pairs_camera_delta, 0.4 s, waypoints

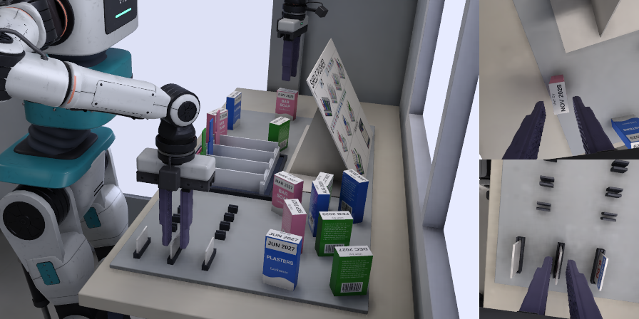R -117 145 1065, -5 91 42, 98 14 -18, 22. L 146 -251 1711, -4 91 42, -41 37 -84, 42. Base. Camera 632, 5 -91 -42

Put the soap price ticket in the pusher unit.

R: position x=+0 y=+0 z=+0 rotation rx=+0.0 ry=+0.0 rz=-0.1 grip=-22 | L: position x=+0 y=+0 z=+0 | base forward=+0 left=+0 turn_left=+0.0
